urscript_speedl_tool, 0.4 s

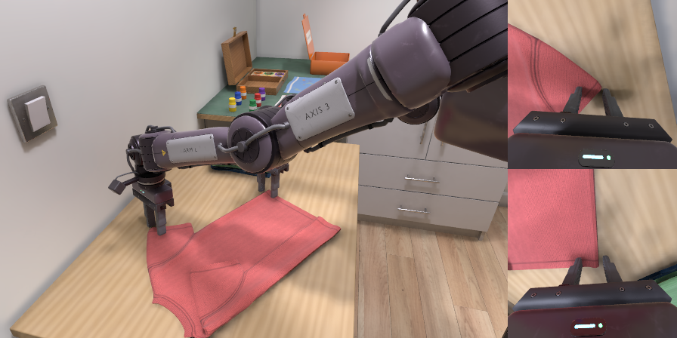R 32 575 862, -1 100 -6, -70 4 71, 39. L -252 576 708, -3 100 -9, -71 4 71, 39. Base. Camera 595, -1 51 86, 100 1 0

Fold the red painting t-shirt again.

speedl(in_tool([-0.003, -0.002, -0.004, 0.00, 0.00, 0.00]), a=5) # right
rq_move(165) # right
speedl(in_tool([0.000, 0.000, 0.000, 0.00, 0.00, 0.00]), a=5) # left
rq_move(165) # left
set_base([0.000, 0.000, 0.000])
